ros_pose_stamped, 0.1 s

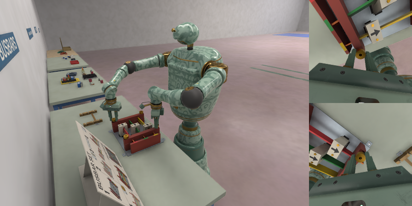R 562 -116 955, 0 0 -100, 78 -62 0, 28. L 354 93 956, 0 0 -100, -60 -80 0, 28. Base. Camera 785 874 1532, -43 -79 -43, -88 48 -2
right_pose: {position: {x: 0.5623, y: -0.1156, z: 0.9547}, orientation: {x: -0.900, y: -0.436, z: 0.000, w: 0.002}}
right_gripper: {position: 0.0277}
left_pose: {position: {x: 0.3543, y: 0.0930, z: 0.9561}, orientation: {x: -0.948, y: 0.318, z: 0.000, w: 0.002}}
left_gripper: {position: 0.0277}
base: {forward: 0.0000, left: 0.0000, turn_left: 0.000}

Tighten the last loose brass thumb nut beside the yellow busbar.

right_pose: {position: {x: 0.5629, y: -0.1156, z: 0.9543}, orientation: {x: -0.977, y: -0.214, z: 0.000, w: 0.002}}
right_gripper: {position: 0.0179}
left_pose: {position: {x: 0.3534, y: 0.0931, z: 0.9557}, orientation: {x: -0.848, y: 0.530, z: 0.000, w: 0.002}}
left_gripper: {position: 0.0179}
